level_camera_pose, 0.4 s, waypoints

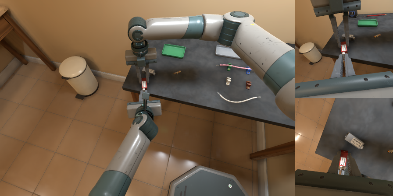R -54 631 442, 1 99 -17, 100 0 6, 24. L -52 629 364, -6 56 82, 100 0 7, 8. Camera 652, -5 88 47, 100 6 0
R487658360501599483600500506024 L487657341494556582600500507008

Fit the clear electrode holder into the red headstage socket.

R487658360501599483600500506000 L487657340494556583600500507006
